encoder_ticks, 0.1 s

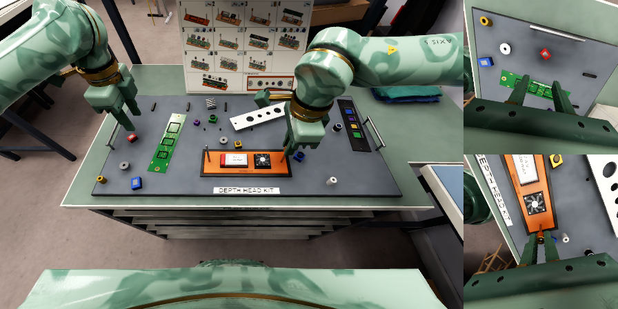R joints 109 40 -100 122 -119 99 -38, 416 -139 94, 0 0 -100, 100 -1 0, 14. L joints 81 49 -62 106 129 -133 11, 497 260 106, 0 1 -100, 100 -1 0, 44. Torso joints 254. Base. Head 0 58. Camera 171 0 453, 53 0 -85, 0 -100 0
3283,2499,912,3441,697,3175,1619,14,2968,2611,1338,3257,3517,534,2171,44,254,0,0,2048,2048,2708

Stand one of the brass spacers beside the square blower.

3249,2497,893,3440,665,3146,1637,0,2968,2611,1338,3258,3517,534,2171,44,254,0,0,2048,2047,2707
